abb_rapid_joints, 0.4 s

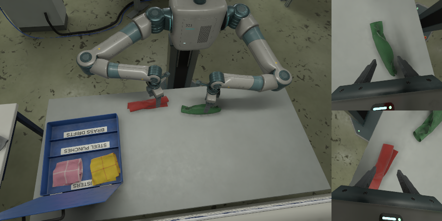R joints 80 60 -88 140 81 -90 -33, 409 -275 957, 1 -1 -100, 92 38 0, 78. L joints 79 23 -86 120 81 -96 -10, 470 40 953, 1 1 -100, -96 29 -1, 78. Torso joints 747. Base. Camera 1030 -316 2045, -45 8 -89, 11 99 4
T_ROB_R: MoveAbsJ [80.3,60.3,-87.5,139.6,81.4,-90.4,-33.4], vmax, fine, tool0;
T_ROB_R: g_MoveTo 77.7;
T_ROB_L: MoveAbsJ [79.2,22.6,-85.7,120.4,80.7,-96.0,-9.7], vmax, fine, tool0;
T_ROB_L: g_MoveTo 77.6;
Set_torso [747.4];
Set_base [0.0,0.0,0.0];

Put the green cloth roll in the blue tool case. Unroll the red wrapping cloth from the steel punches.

T_ROB_R: MoveAbsJ [79.2,68.0,-86.4,139.2,82.6,-89.0,-27.4], vmax, fine, tool0;
T_ROB_L: MoveAbsJ [78.1,21.1,-84.4,117.9,80.6,-96.2,4.4], vmax, fine, tool0;
Set_base [0.0,0.1,0.0];
